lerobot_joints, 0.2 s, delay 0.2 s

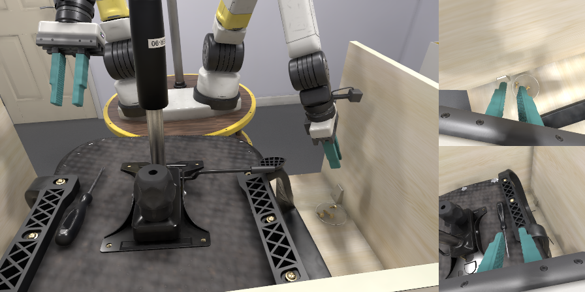R joints 7 -14 11 131 -35 25 34, 522 -202 410, 65 -12 -75, -12 -99 6, 28. L joints 5 22 -16 125 -52 29 85, 487 395 171, 8 39 -92, 86 -49 -14, 21. Camera 1071 21 645, -82 10 -56, 13 99 -2
{"right_j1.pos": 7.2, "right_j2.pos": -13.8, "right_j3.pos": 10.7, "right_j4.pos": 131.5, "right_j5.pos": -34.8, "right_j6.pos": 25.4, "right_j7.pos": 33.6, "right_grip.pos": 25, "left_j1.pos": 4.5, "left_j2.pos": 21.5, "left_j3.pos": -16.0, "left_j4.pos": 124.7, "left_j5.pos": -52.3, "left_j6.pos": 29.1, "left_j7.pos": 85.0, "left_grip.pos": 19}

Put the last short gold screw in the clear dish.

{"right_j1.pos": 7.2, "right_j2.pos": -13.7, "right_j3.pos": 10.8, "right_j4.pos": 131.5, "right_j5.pos": -34.9, "right_j6.pos": 25.3, "right_j7.pos": 33.6, "right_grip.pos": 25, "left_j1.pos": 4.0, "left_j2.pos": 9.7, "left_j3.pos": -11.9, "left_j4.pos": 122.2, "left_j5.pos": -42.6, "left_j6.pos": 42.8, "left_j7.pos": 73.5, "left_grip.pos": 19}
